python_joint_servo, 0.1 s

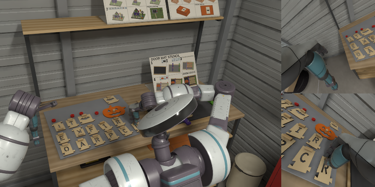R joints 139 52 -101 130 60 -77 80, 661 -121 39, -1 0 -100, 100 5 -1, 6, tips 21 44 154, 30 70 155, 6 71 154. L joints 31 85 58 130 90 -111 46, 455 476 303, 0 1 -100, -97 -26 0, 119, tips 21 14 152, 30 -130 154, 6 -130 154. Torso joints 285. Base. Camera -449 439 1021, 75 -40 -53, -44 -90 6
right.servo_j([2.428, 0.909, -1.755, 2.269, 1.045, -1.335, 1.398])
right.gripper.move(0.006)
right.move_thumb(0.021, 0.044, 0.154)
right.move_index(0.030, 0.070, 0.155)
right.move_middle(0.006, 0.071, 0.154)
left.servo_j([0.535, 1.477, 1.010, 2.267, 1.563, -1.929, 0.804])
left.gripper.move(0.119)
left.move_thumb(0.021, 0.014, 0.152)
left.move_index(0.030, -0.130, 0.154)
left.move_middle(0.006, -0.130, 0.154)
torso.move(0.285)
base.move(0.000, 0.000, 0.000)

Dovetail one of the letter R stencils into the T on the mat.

right.servo_j([2.468, 0.928, -1.725, 2.268, 1.107, -1.353, 1.360])
right.gripper.move(0.000)
right.move_thumb(0.024, 0.070, 0.144)
right.move_index(0.029, 0.052, 0.148)
right.move_middle(0.007, 0.063, 0.151)
left.servo_j([0.535, 1.477, 1.011, 2.268, 1.564, -1.930, 0.804])
